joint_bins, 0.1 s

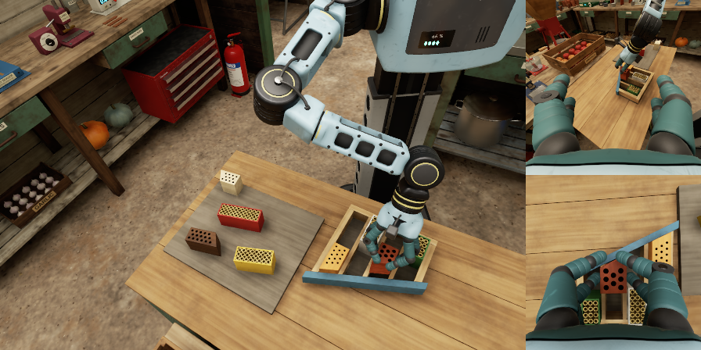R joints 77 40 -102 106 -133 81 18, 505 -184 134, 38 -24 -89, -54 -84 0, 11, tips 19 -16 128, 19 11 127, -19 25 131, -19 -26 131. L joints 34 37 -16 92 107 -82 24, 516 133 340, 8 -93 -36, -99 -4 -12, 112, tips 19 66 131, 19 -66 131, -19 -66 131, -19 66 131. Torso joints 770. Base. Camera 830 -352 824, -64 -11 -76, -3 99 -13

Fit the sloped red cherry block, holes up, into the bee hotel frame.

126 127 127 125 126 126 129 24 128 128 128 128 128 128 128 128 128 128 128 128 128 128 128 128 128 128 128 255 128 128 128 128 128 128 128 128 128 128 128 128 128 128 128 128
